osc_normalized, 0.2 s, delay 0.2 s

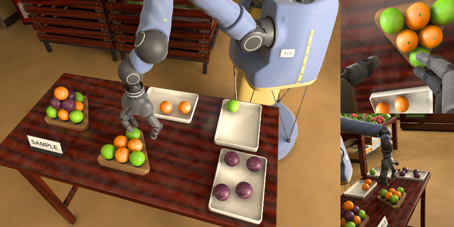R 563 -799 117, 1 -1 -100, -61 -79 0, 68, tips 0 -45 177, 15 45 178, -15 44 179. Base. Camera 1162 -739 833, -68 5 -73, 13 99 -6

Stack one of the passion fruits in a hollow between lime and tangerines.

[0.218, 0.212, -0.004, 0.002, -0.001, -0.035, 0.10, 0.000, 0.000, 0.000, 0.000, 0.000, 0.000, 0.000, 0.000, 0.000, 0.000, 0.000, 0.000]
